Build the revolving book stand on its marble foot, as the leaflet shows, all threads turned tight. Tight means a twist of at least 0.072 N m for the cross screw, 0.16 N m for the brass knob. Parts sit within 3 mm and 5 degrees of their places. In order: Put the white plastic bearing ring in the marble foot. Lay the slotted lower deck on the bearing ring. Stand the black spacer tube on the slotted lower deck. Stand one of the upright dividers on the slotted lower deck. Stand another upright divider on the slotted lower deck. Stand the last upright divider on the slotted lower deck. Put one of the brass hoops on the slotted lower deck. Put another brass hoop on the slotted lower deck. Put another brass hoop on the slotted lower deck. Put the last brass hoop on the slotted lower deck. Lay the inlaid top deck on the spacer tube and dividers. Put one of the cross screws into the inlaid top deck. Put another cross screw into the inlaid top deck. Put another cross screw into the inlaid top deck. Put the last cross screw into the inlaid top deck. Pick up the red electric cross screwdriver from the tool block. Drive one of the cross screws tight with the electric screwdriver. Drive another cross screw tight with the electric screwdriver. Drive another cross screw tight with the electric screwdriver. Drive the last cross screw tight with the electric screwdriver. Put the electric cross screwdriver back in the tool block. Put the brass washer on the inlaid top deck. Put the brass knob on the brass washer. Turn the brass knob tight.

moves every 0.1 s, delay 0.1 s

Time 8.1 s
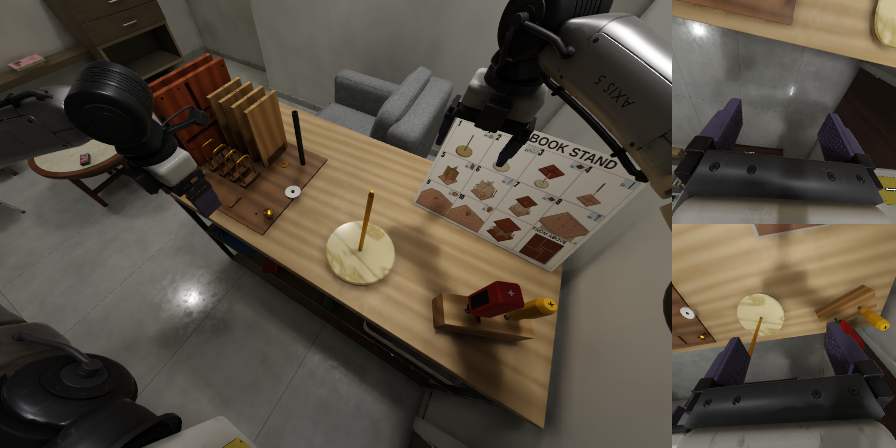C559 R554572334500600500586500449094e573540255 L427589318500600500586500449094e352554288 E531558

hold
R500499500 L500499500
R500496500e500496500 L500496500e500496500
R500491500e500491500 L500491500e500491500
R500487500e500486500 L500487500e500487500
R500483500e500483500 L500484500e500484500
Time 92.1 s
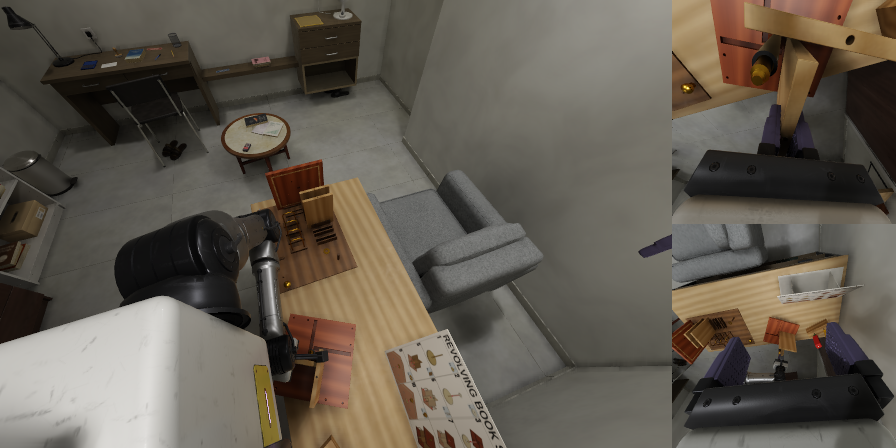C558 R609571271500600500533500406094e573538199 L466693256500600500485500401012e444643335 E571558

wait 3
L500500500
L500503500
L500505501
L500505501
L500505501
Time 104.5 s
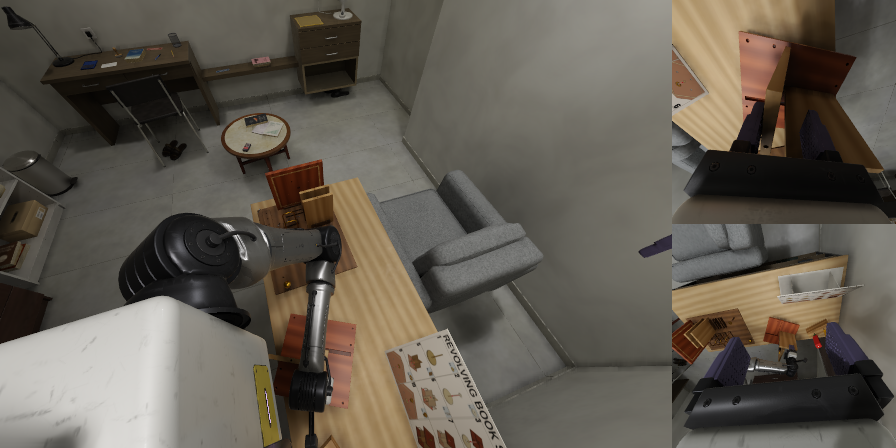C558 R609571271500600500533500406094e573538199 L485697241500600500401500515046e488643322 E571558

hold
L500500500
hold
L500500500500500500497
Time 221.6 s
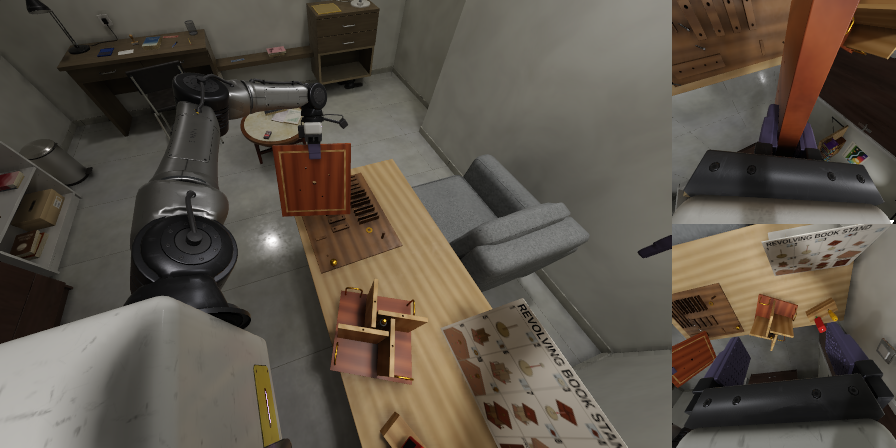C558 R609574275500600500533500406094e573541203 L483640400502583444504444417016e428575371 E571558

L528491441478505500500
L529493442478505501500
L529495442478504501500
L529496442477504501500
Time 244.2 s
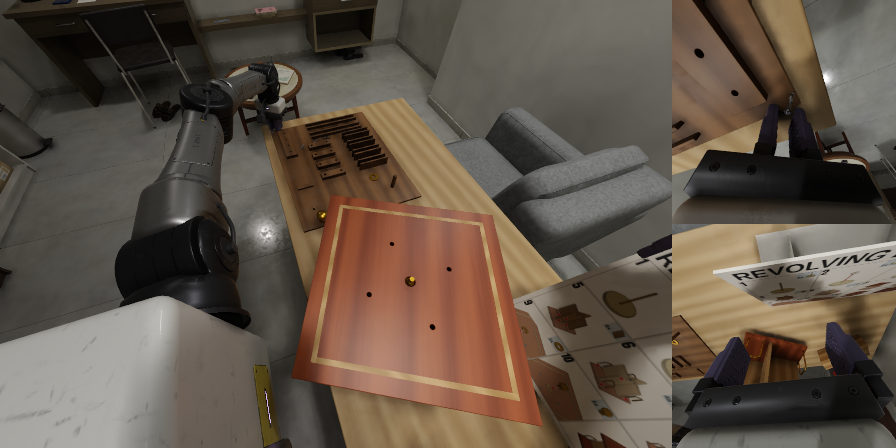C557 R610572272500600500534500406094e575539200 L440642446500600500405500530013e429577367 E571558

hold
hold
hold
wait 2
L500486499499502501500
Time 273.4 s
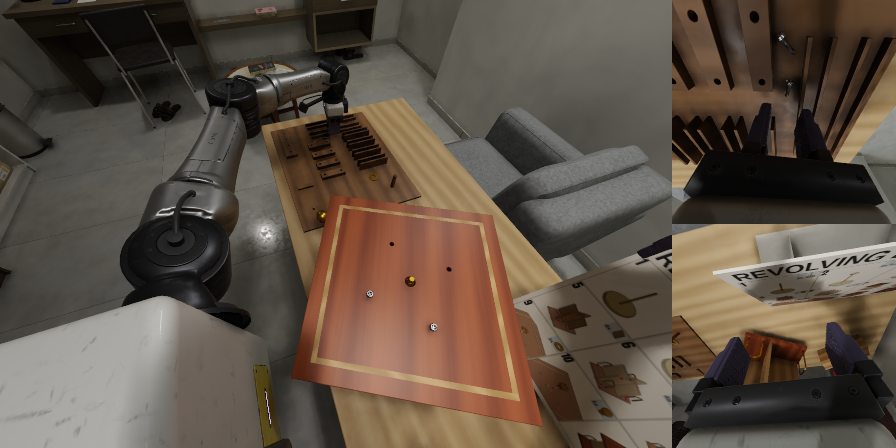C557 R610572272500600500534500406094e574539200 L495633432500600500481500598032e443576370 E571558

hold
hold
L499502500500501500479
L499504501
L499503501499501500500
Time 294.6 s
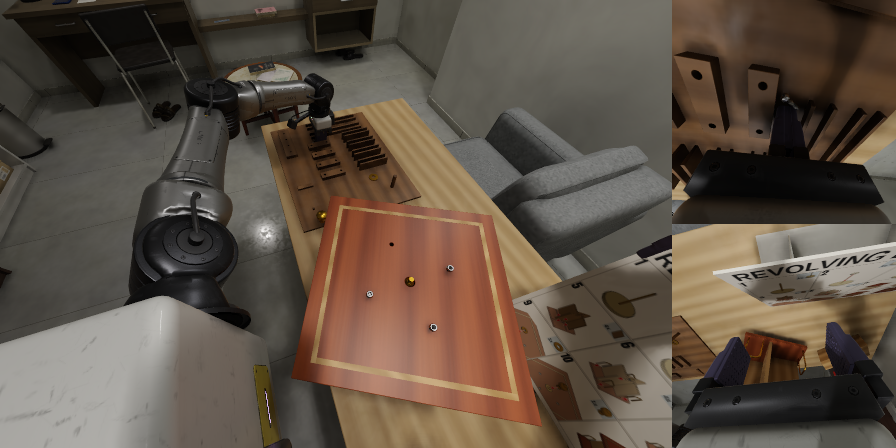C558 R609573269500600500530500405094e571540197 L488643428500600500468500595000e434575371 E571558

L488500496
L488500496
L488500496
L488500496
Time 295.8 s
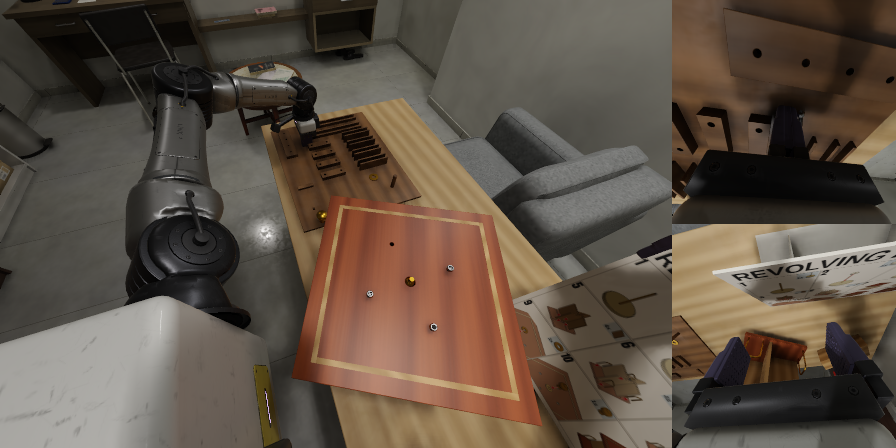C558 R609573269500600500530500405094e571540197 L477643425500600500468500595000e425568369 E571558

hold
hold
hold
L500491500501499500500
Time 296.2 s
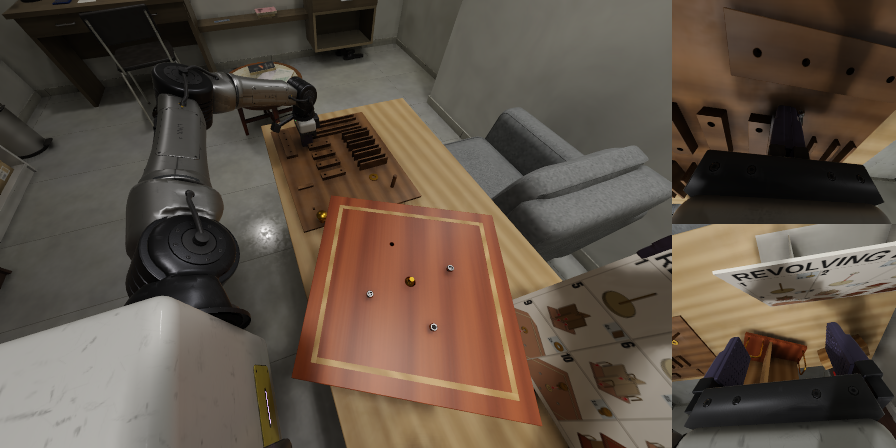C558 R609573269500600500530500405094e571540197 L477643425500600500468500595000e425568369 E571558

L498484501501496500520
L494486504500492500500
L492491506500488500500
L491493506500486500500
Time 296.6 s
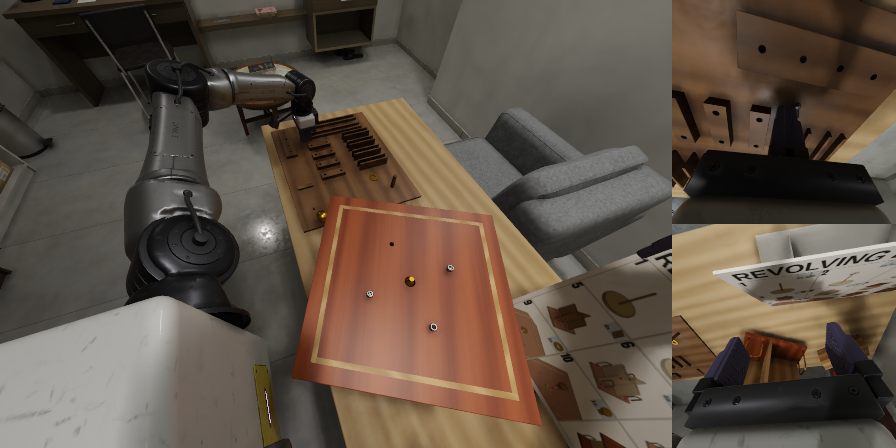C558 R609573269500600500530500405094e571540197 L475638426500600500460500592000e423566368 E571558

L491494506500486500500
L492496505500489500500
L494497504500492500500
hold
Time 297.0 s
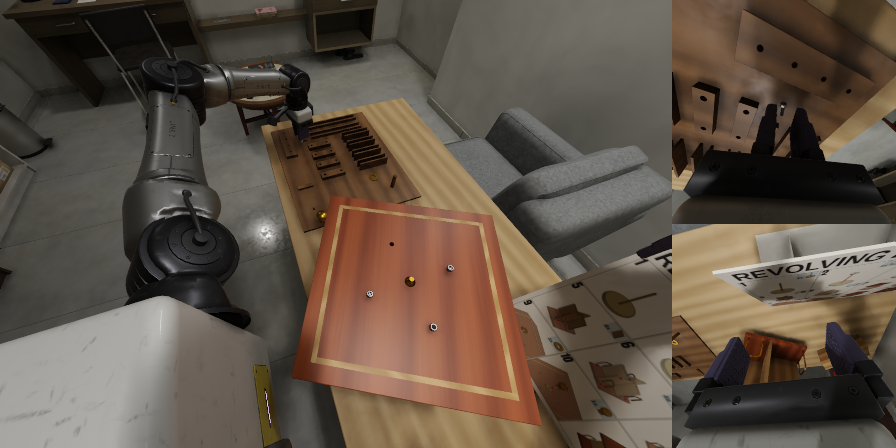C558 R609573269500600500530500405094e571540197 L471636428500600501444499583020e422565368 E571558

L499500501500499500500
L500500500
hold
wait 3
L502505497499500500497
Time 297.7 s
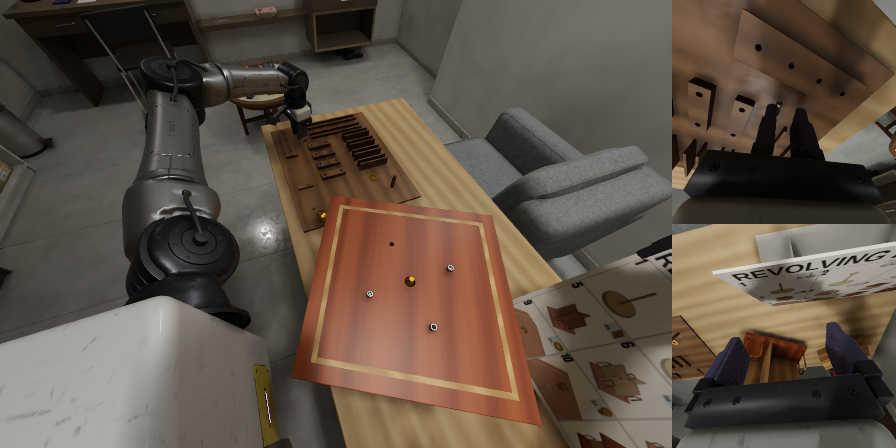C558 R609573269500600500530500405094e571540197 L471635429500600501442500581020e422565367 E571558

L503509495
L503512497
L501512499
L500512500
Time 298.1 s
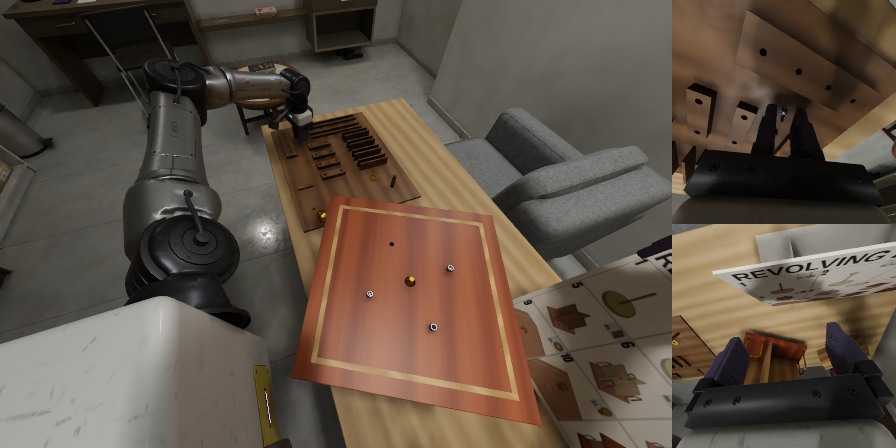C558 R609573269500600500530500405094e571540197 L472640427500600500442500581017e423567368 E571558

L500511500
L500507500
hold
hold
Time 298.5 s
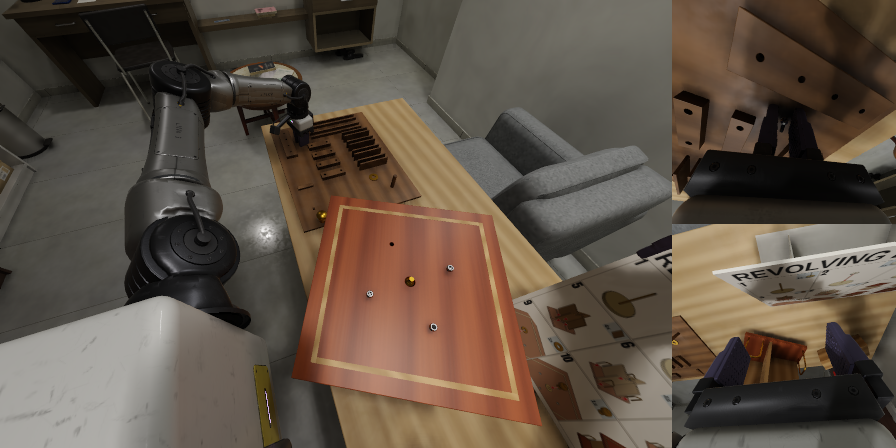C558 R609573269500600500530500405094e571540197 L472643427500600500442500581017e424568368 E571558

L500500500500501500483
L500500500
hold
hold
hold
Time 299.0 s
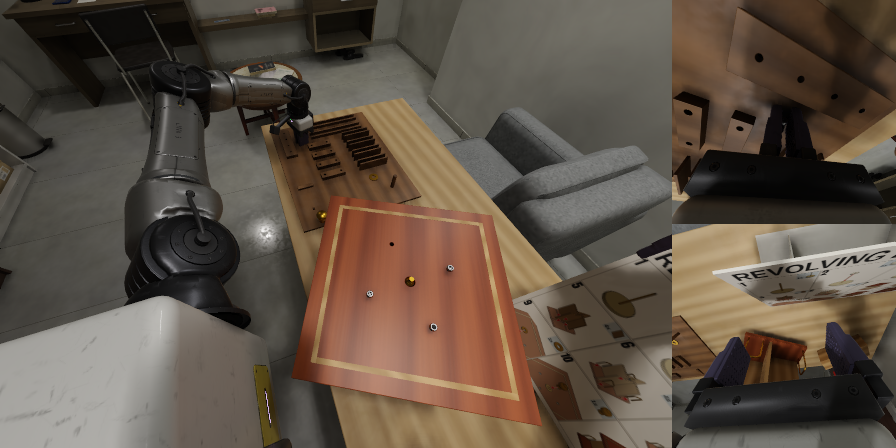C558 R609573269500600500530500405094e571540197 L472643427500600500443500582008e424568368 E571558

hold
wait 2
L500487500
L501476498500498500500
L501481486500491500500
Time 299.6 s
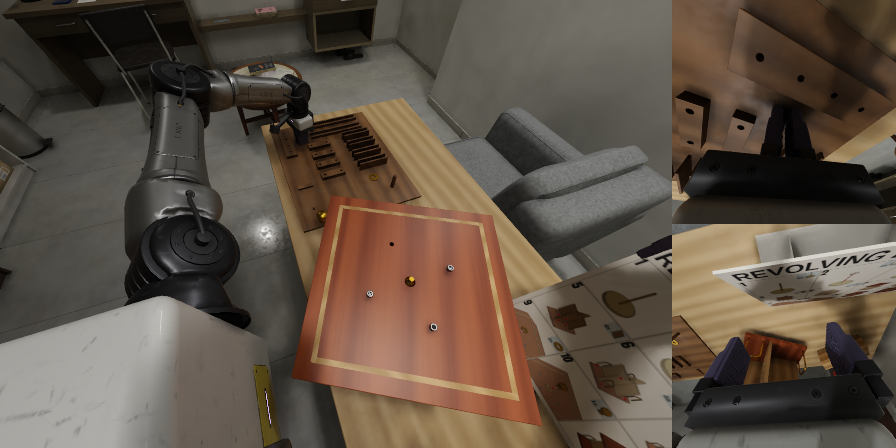C558 R609573269500600500530500405094e571540197 L472639427500600500442500582008e422566368 E571558

L501491472500483500500
L501498464500479500500e481486491
L502500463499478500500
L503500464499478500500
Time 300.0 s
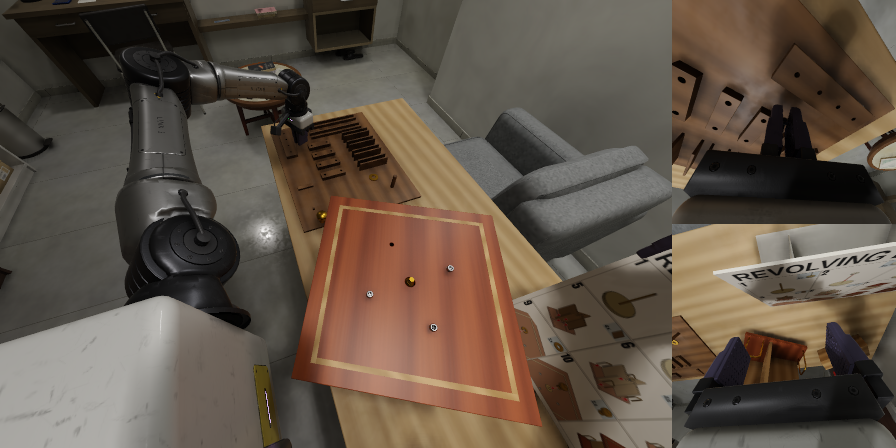C558 R609573269500600500530500405094e571540197 L472636415500600500424500565008e415559364 E571558

L502500465500478500500
L502500466500479500500
L502501470499482500500
L501508480499488500500
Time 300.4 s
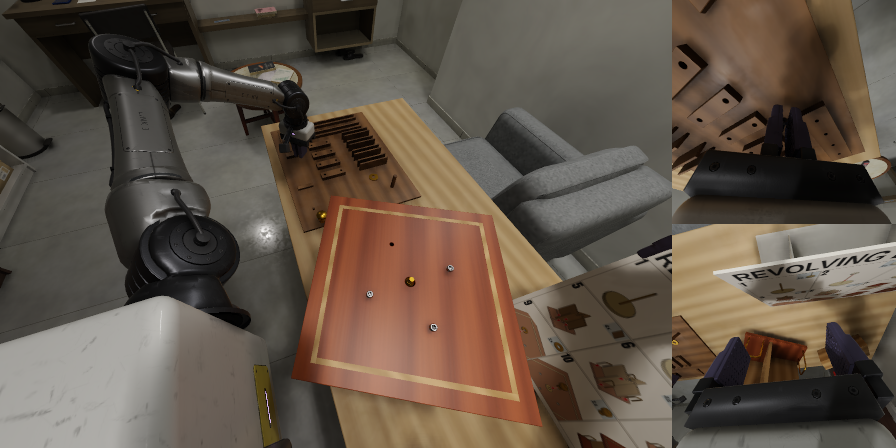C558 R609573269500600500530500405094e571540197 L473636400500600500407500537008e410554361 E571558

L500514490500494500500
L500516497
L501515499
L500510500
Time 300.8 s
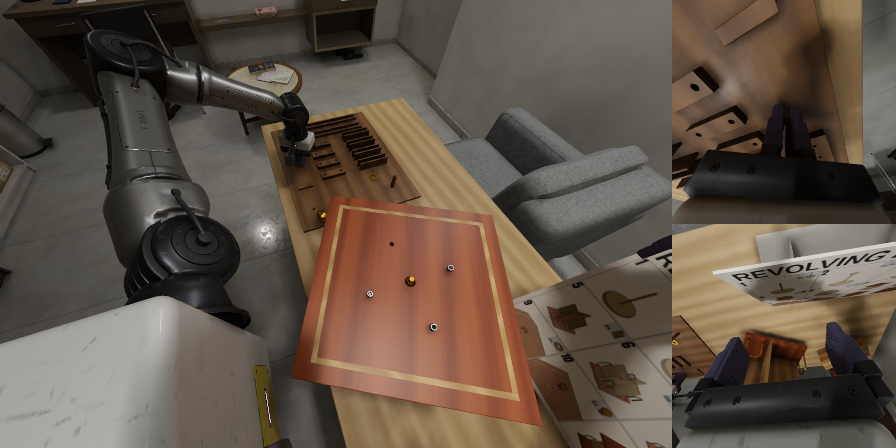C558 R609573269500600500530500405094e571540197 L473641396500600500404500529008e412555362 E571558

hold
hold
hold
L501499500500500500510
L501500500500500500509
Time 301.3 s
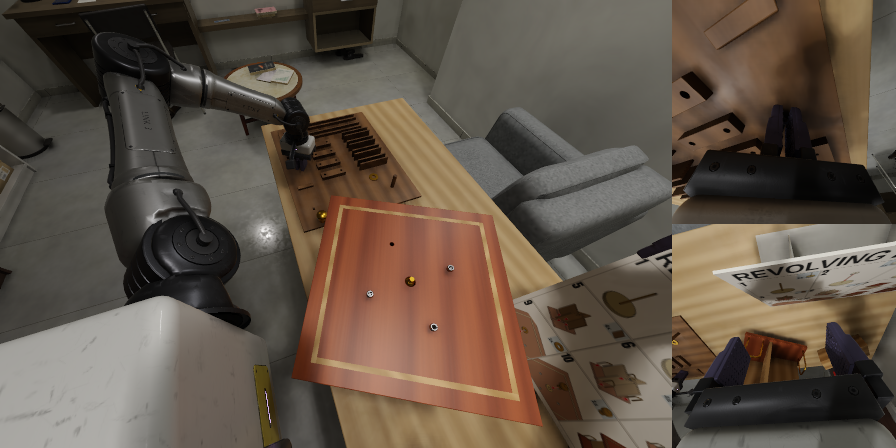C558 R609573269500600500530500405094e571540197 L473643396500600500404500529008e412555362 E571558

L500500500
hold
hold
hold
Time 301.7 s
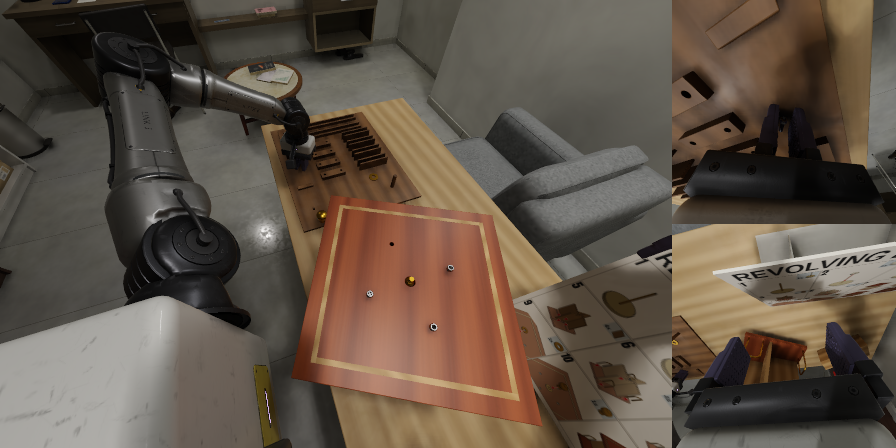C558 R609573269500600500530500405094e571540197 L473643396500600500404500529017e412555362 E571558

hold
hold
L500491500500505500500
L500483500500512500500
L500486499500525500500e493498496
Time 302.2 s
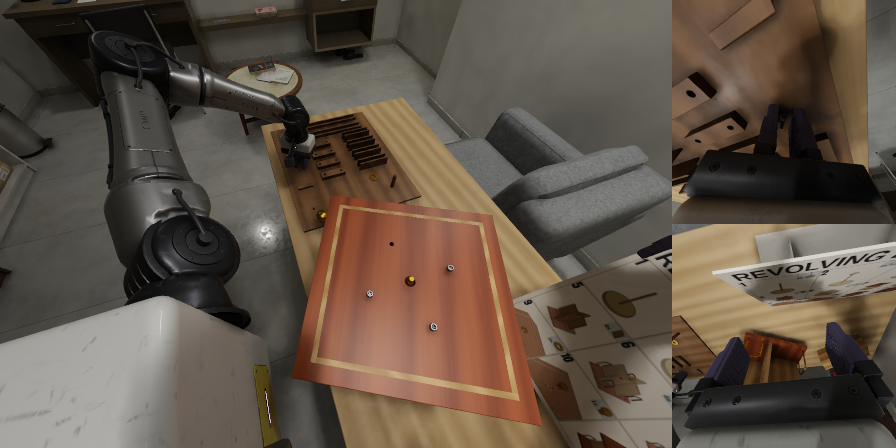C558 R609573269500600500530500405094e571540198 L473639396500600500407500537017e411553361 E571558

L500493498500537500500e495503498
L500496497500544500500e498501499
L500497498500545500500e499499499
L500497498500545500500
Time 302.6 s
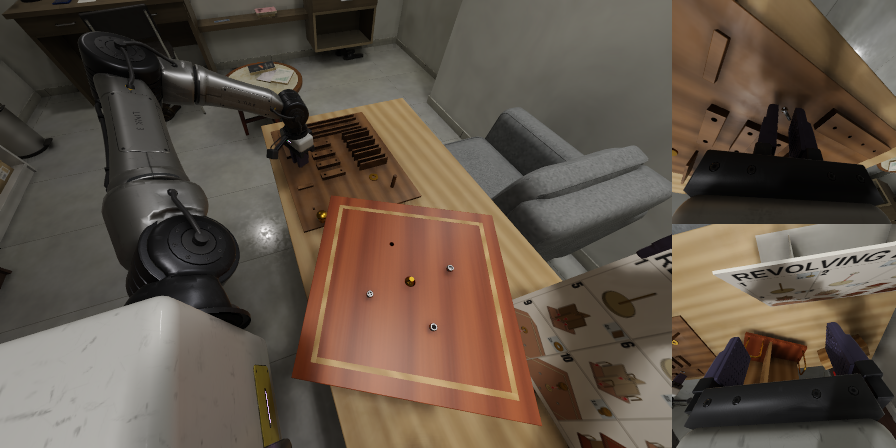C558 R609573269500600500530500405094e571540197 L473637395500600500446500584017e409554360 E571558

L500496498500545500500
L500496498500546500500
L500497498500545500500
L501497498500545500500
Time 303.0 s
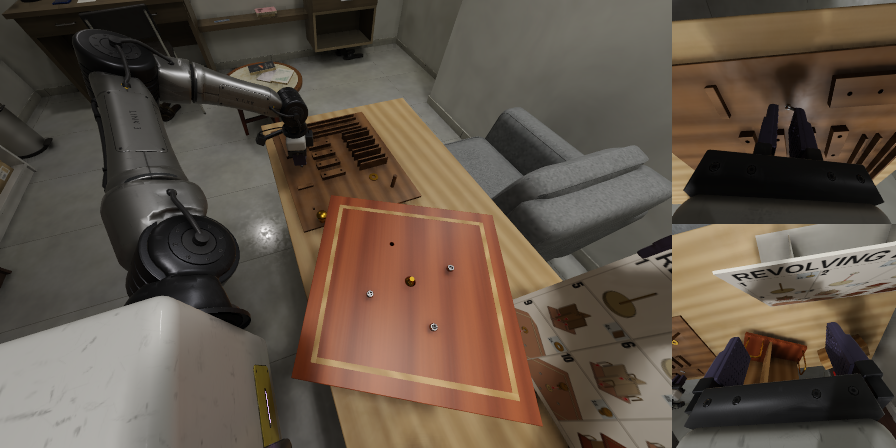C557 R610572272500600500534500406094e574539200 L469634393500600500508500600017e406552356 E571558

L501498498500546500500e497503499
L500499498500546500500
L500500497500545500500
L500500497500545500500
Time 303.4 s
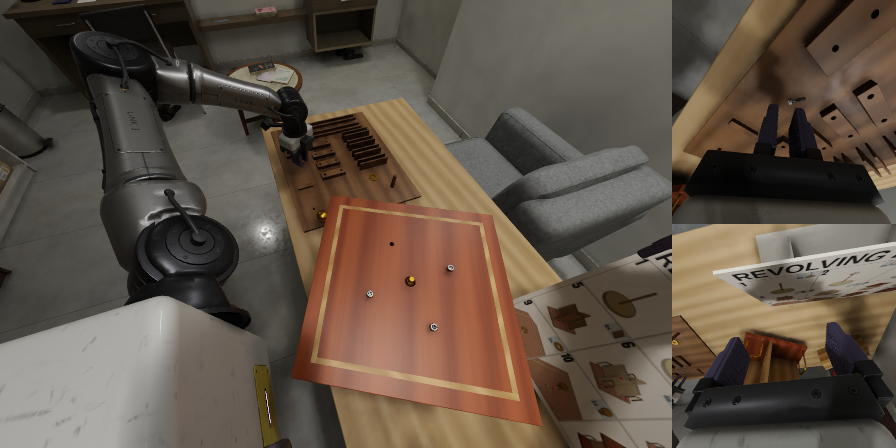C558 R609573269500600500530500405094e571540197 L473635393501600500572499570017e407553359 E571558

L500499498500545500500
L500499498500545501500
L500500498500544501500e498504500
L501500498500538500500
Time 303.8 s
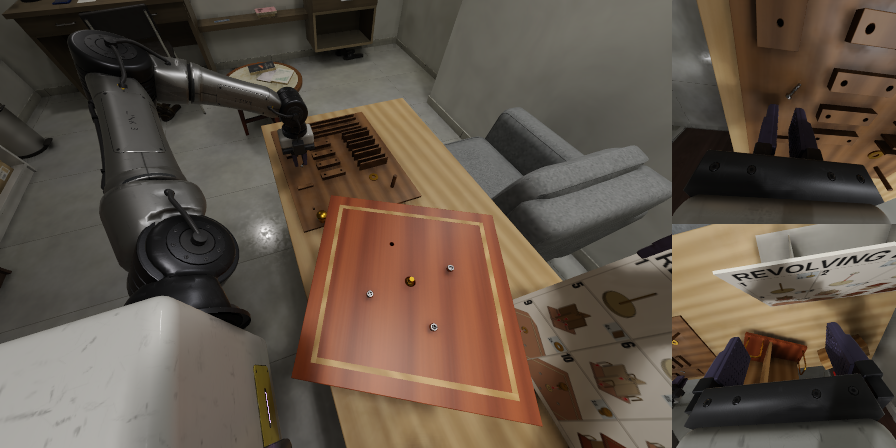C558 R609573269500600500530500405094e571540197 L473634392500600500600500510017e407554359 E571558

L501499498500531500500
L500500499500523500500
L499500500500516500500
L499500500500508500500
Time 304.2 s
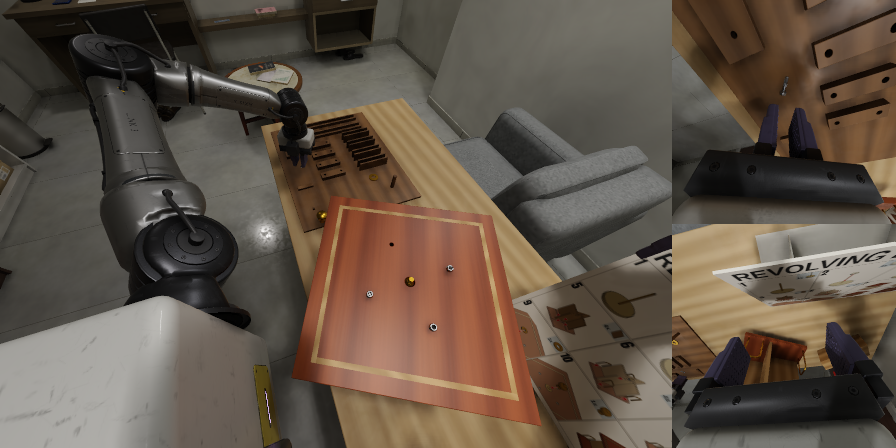C558 R609574269500600500530500405094e571540197 L473635392500600500596500473017e407554359 E571558

hold
hold
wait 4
L498507501500499500500
L497514502500498500500
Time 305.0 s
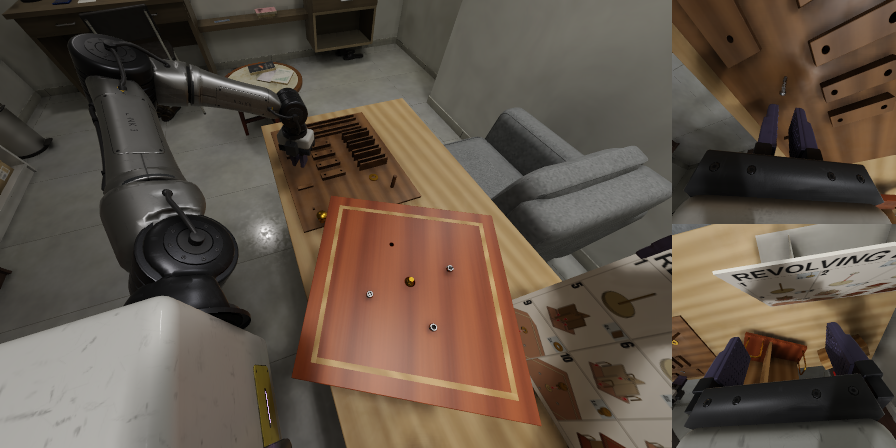C558 R609573269500600500530500405094e571540197 L473636392500600500596500472017e407554359 E571558

L498515501
L499513500
L499512500
L499510500
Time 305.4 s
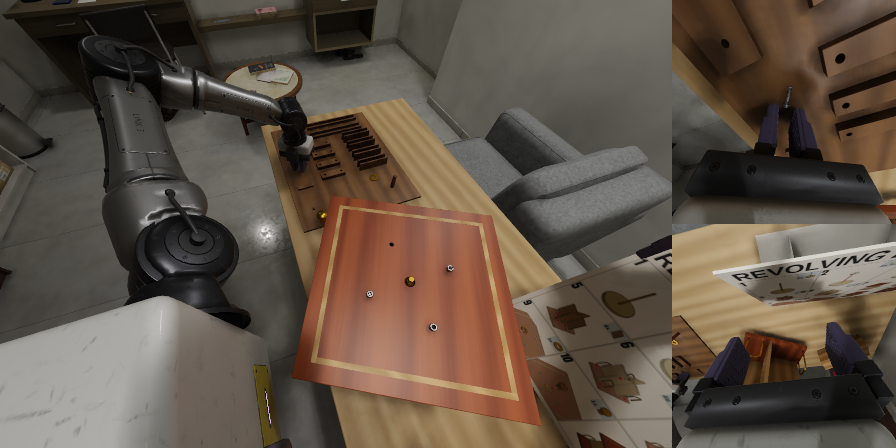C558 R609573269500600500530500405094e571540197 L472642392500600500596500473017e408555360 E571558

L500506500
hold
hold
L500500500499500500483
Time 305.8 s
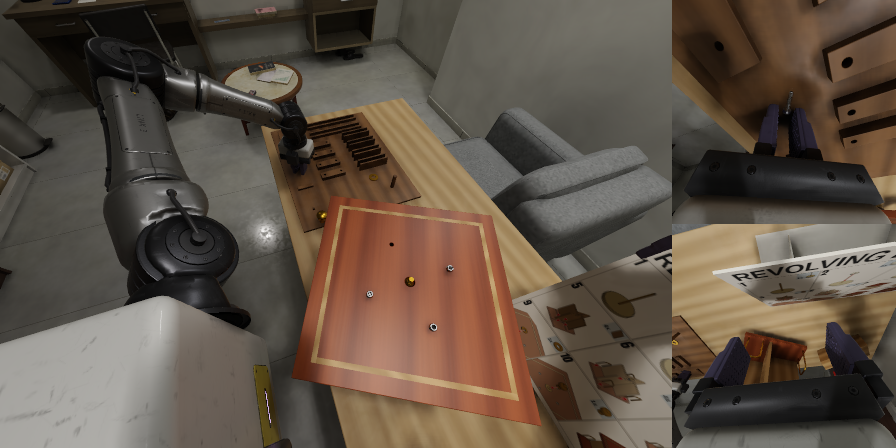C558 R609573269500600500530500405094e571540197 L472643392500600500596500473017e409556361 E571558

hold
hold
hold
hold
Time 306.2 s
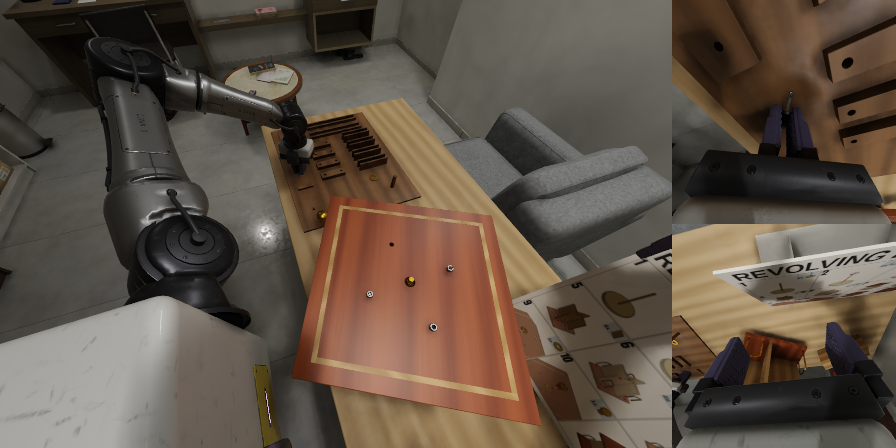C558 R609573269500600500530500405094e571540197 L472643392500600499596500473008e409556361 E571558

hold
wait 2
L500486499
L501471497
L505458489e487491490
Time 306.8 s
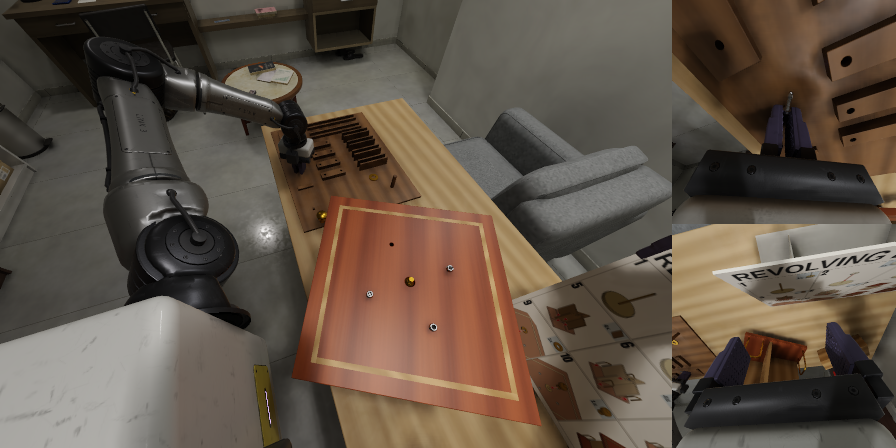C558 R609573269500600500530500405094e571540197 L472639392500600499596500473008e407554359 E571558

L509451479e486491489
L513450470499500501500
L516452463497500501500
L518455459496500501500
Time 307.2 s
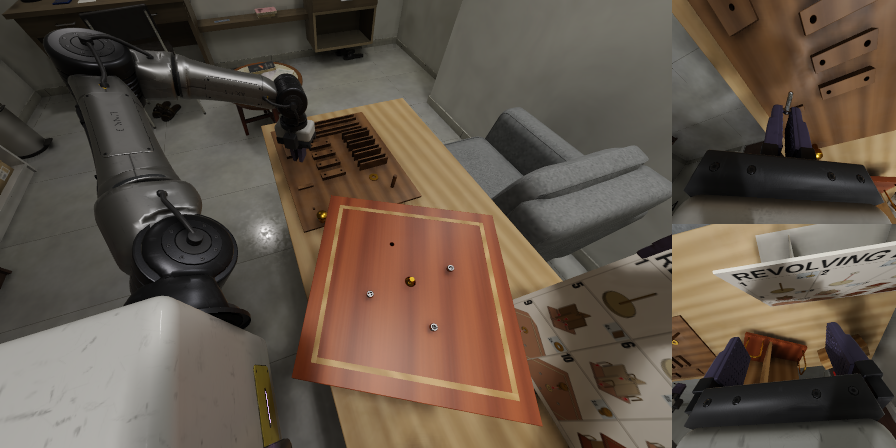C558 R609573272500600500532500405094e572539200 L475618383500600499597500474008e401549356 E571558

L518457458495499501500
L519459456493499501500
L520461454491500501500
L521463453490500502500e519514515
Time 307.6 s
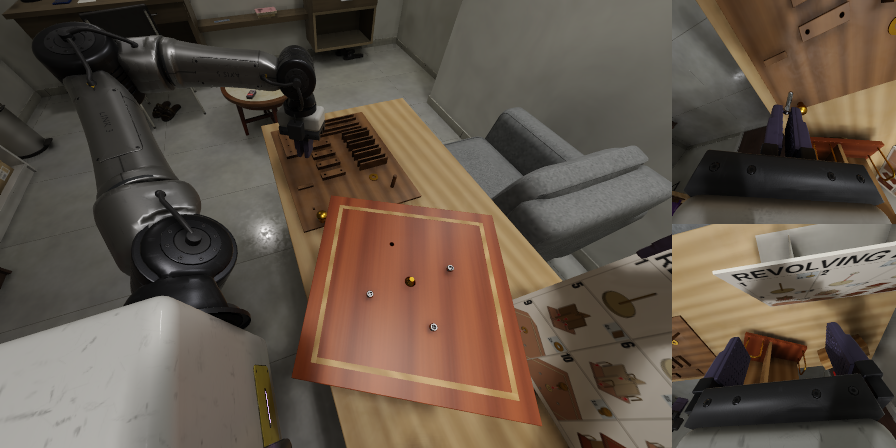C558 R609573269500600500530500405094e571540197 L484600363498600491597499474008e405550357 E571558

L521463451489500502500e526519519
L522464450488500502500
L523466449486499503500
L524469448484499504500
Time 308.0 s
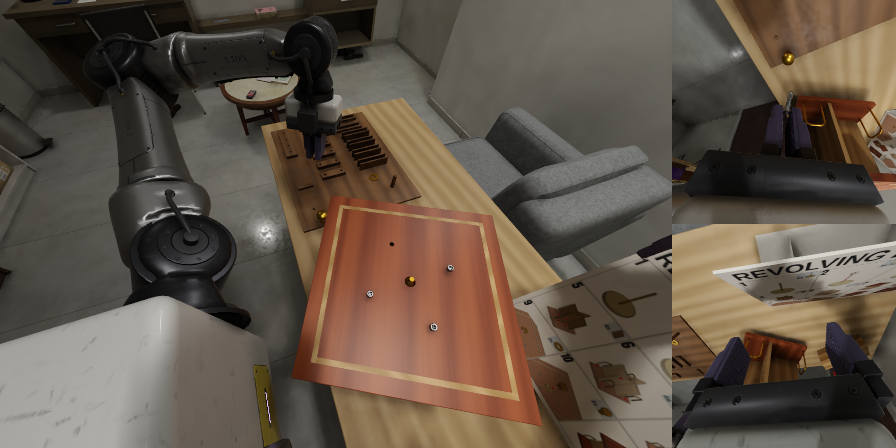C558 R609573269500600500530500405094e571540197 L492584342495597476597499475008e419560366 E571558

L525470446482499504500
L527472445479499504500
L528474445477499505500e569529509
L529477444474499506500
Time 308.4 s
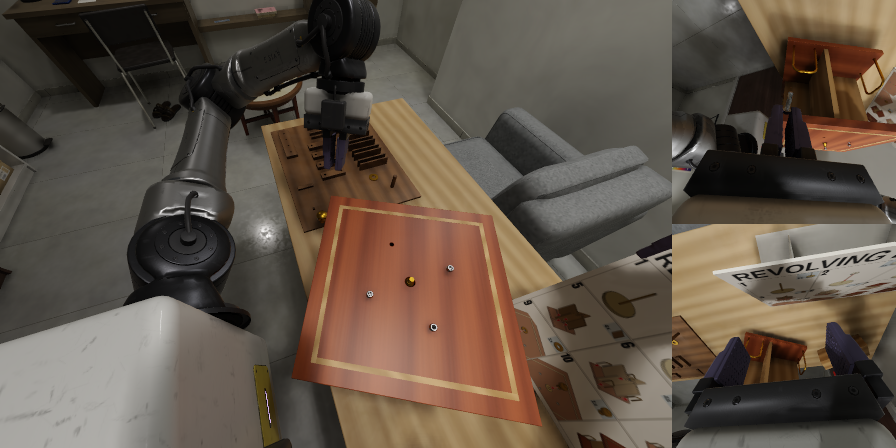C558 R609573269500600500530500405094e571540197 L503571318490587451597498477008e449575372 E571558

L530479444472499506500
L529484447470499507500
L527490452471499507500
L521499463474499506500
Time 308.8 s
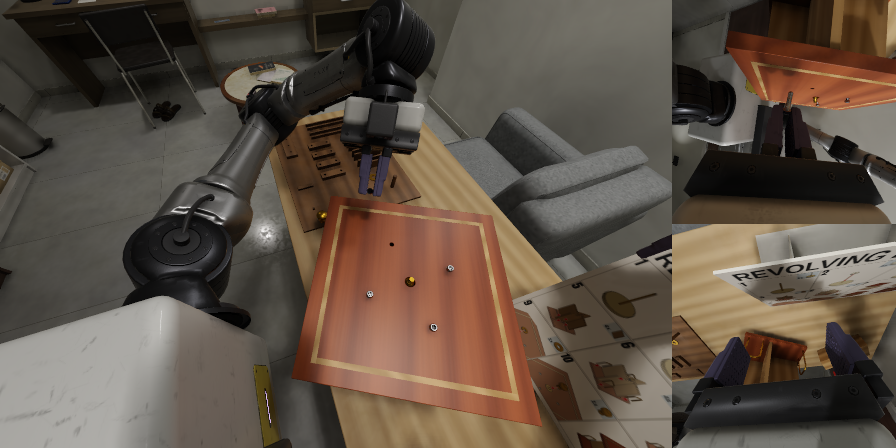C558 R609573269500600500530500405094e571540197 L514563295483559421598500478008e470585370 E571558

L515507474478499505500
L509513484484499504500
L505514492489499502500e492514498
L502509497
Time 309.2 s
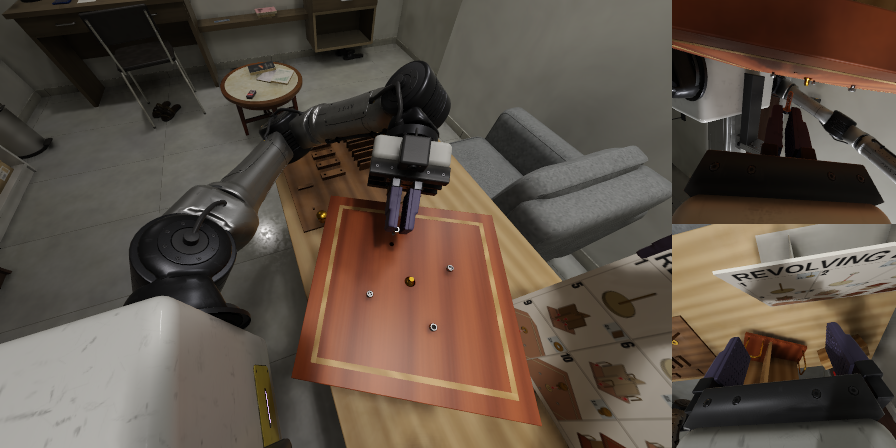C558 R609573269500600500530500405094e571540197 L520567285480534408598501479008e471594368 E571558

hold
L500501501500500500500
hold
L500500500
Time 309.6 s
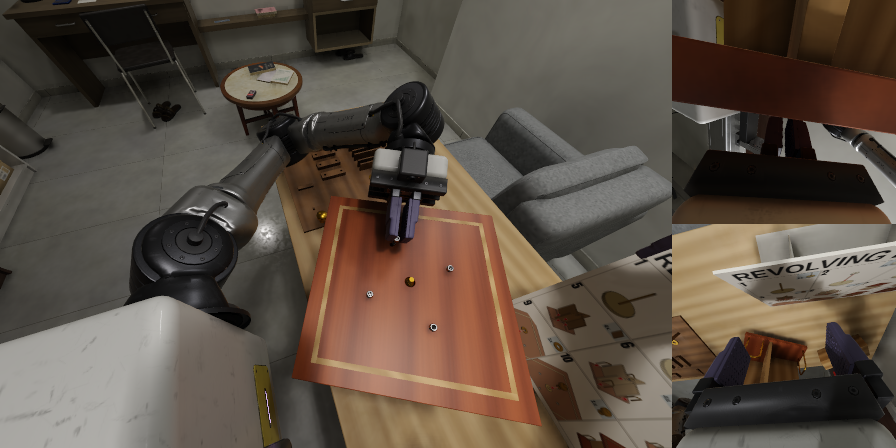C558 R609574269500600500530500405094e571540197 L520569285480531407598500479008e470595368 E571558

hold
hold
L500501500
L500503500
L499505500
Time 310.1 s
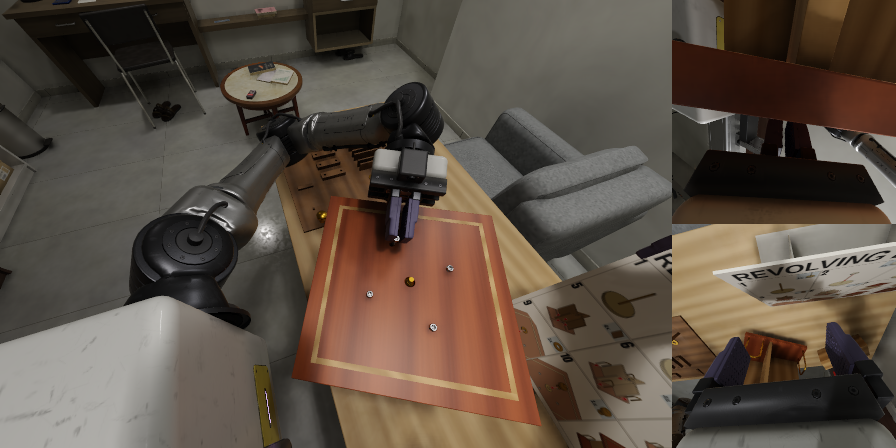C558 R609573269500600500530500405094e571540197 L520569285480531407598500479008e470595368 E571558

L499506501
hold
L500501500
hold
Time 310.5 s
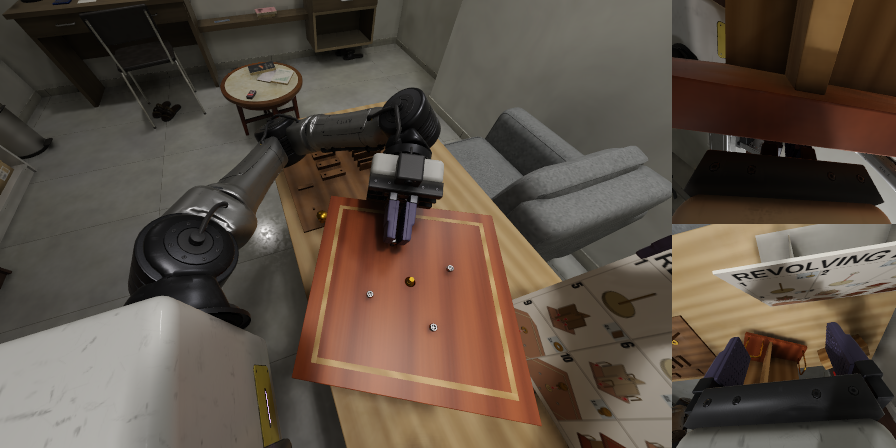C558 R609573269500600500530500405094e571540197 L520571285480531407598500479008e469595368 E571558

hold
L500500500500500501510
hold
L500500500500500500500
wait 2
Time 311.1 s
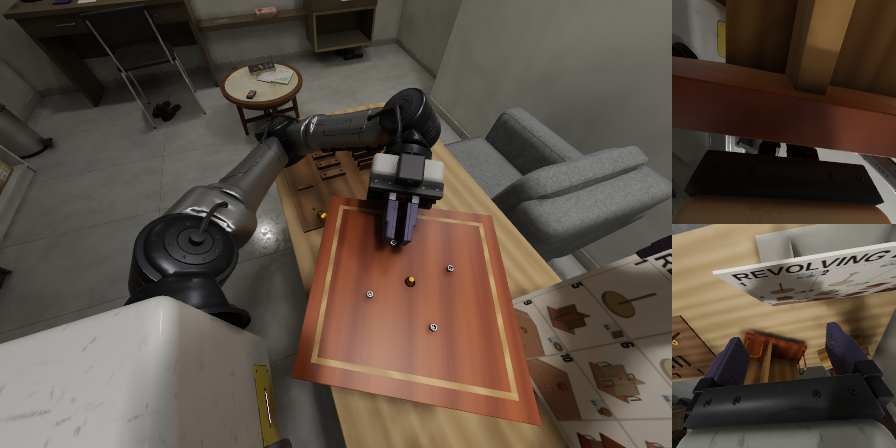C558 R609573269500600500530500405094e571540197 L520571285480531407598501479018e469595368 E571558

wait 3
R500499500
R500496500e500496500 L500496500e500496500
R500490500e500491500 L500490500e500490500
R500485500e500485500 L500485500e500484500
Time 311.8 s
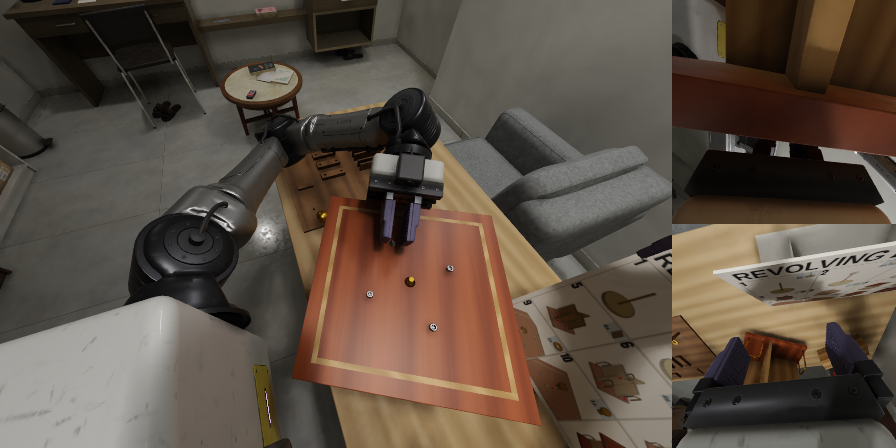C558 R609572269500600500530500405094e571538197 L520569285480531407598501479018e469593368 E571558

R500481500e500481501 L500481500e500481500
R500476500e499478501 L500476500e501479500
R500475500e499477502 L500475500e502478500
R500478501e499479501 L500478500e501479500
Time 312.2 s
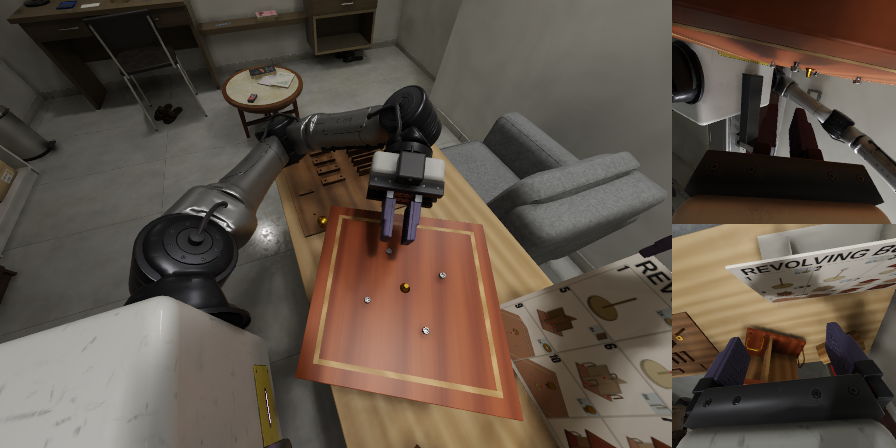C558 R612569273500600500534500406094e576535201 L522566286483531406598501483018e469590367 E571558

R500480500e500481501 L500480500e500480500
R500482500e500482500 L500481500e500481500
R500481500e500481500 L500480500e500481500
R500481500e500481500 L500481500e500481500
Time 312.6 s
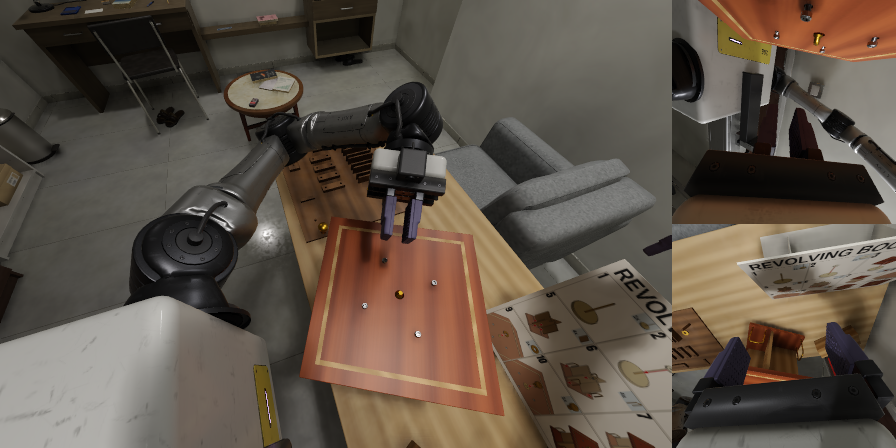C558 R604569271500600500534500406094e569535198 L514566284484531406599501483018e461590365 E571558

R500481500e500481500 L500482500e499482500
R500481500e500481500 L500481500e500481500
R500481500e500480500 L500481500e500481500
R500482500e500481500 L500482500e499481500
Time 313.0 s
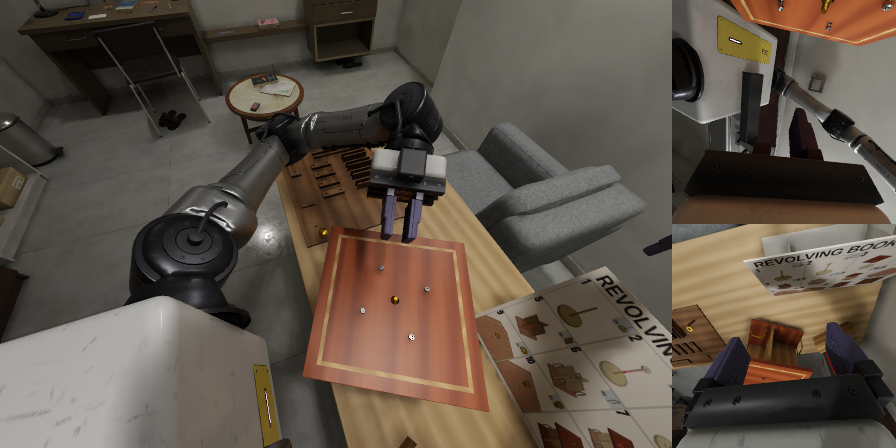C558 R609565272500600500533500406094e573532200 L519562286483531406598501482018e467587367 E571558

R500481500e500481500 L500481500e500481500
R500480500e500481500 L500480500e500481500
R500481500e500481500 L500481500e500481500
R500482500e500482500 L500482500e500481500
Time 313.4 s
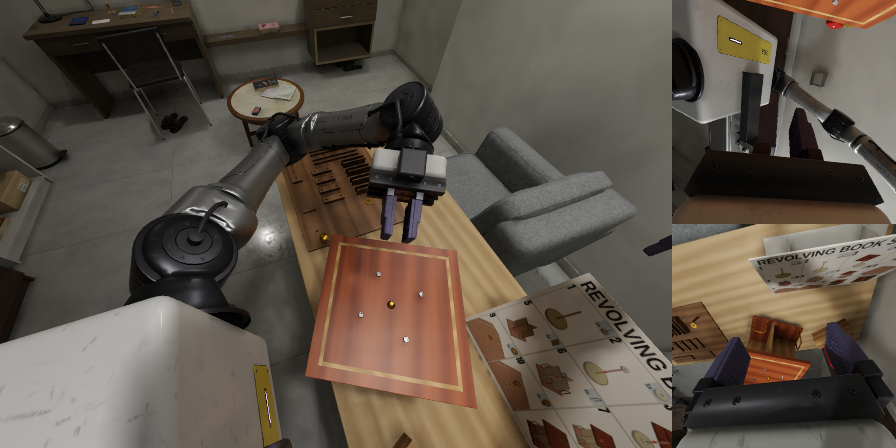C558 R608569273500600500532500405094e571536201 L518566287482531407598501481018e467591369 E571558

R500483500e501482500 L500483500e499482500
R500480500e500480500 L500480500e500480500
R500480500e500480500 L500480500e500480500
R500483500e501482500 L500483500e499481500
